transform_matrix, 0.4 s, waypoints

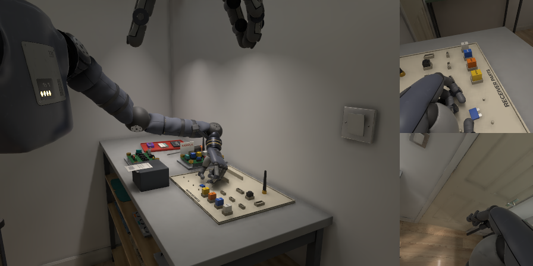R 400 -270 453, 0 0 -100, 100 0 0, 96, tips 15 -12 123, 21 106 124, 4 106 125, -13 107 122, -28 104 102. L 467 365 21, -44 -24 -86, -48 88 0, 15, tips 17 -26 107, 17 -69 108, 7 -43 74, -10 -40 66, -21 -39 59. Base. Camera 390 -574 414, 6 97 -21, 100 -6 0
right matrix: 0.000 1.000 -0.001 0.400 1.000 0.000 0.001 -0.270 0.001 -0.001 -1.000 0.453; gripper: 0.096; thumb: 0.015 -0.012 0.123; index: 0.021 0.106 0.124; middle: 0.004 0.106 0.125; ring: -0.013 0.107 0.122; little: -0.028 0.104 0.102
left matrix: -0.757 -0.479 -0.444 0.467 -0.416 0.878 -0.238 0.365 0.504 0.005 -0.864 0.021; gripper: 0.015; thumb: 0.017 -0.026 0.107; index: 0.017 -0.069 0.108; middle: 0.007 -0.043 0.074; ring: -0.010 -0.040 0.066; little: -0.021 -0.039 0.059
base: 0.000 0.000 0.000

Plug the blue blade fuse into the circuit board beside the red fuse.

right matrix: 0.000 1.000 0.000 0.400 1.000 0.000 0.001 -0.270 0.001 0.000 -1.000 0.454
left matrix: -0.758 -0.480 -0.442 0.458 -0.417 0.877 -0.238 0.360 0.502 0.004 -0.865 0.004; gripper: 0.016; little: -0.022 -0.039 0.059
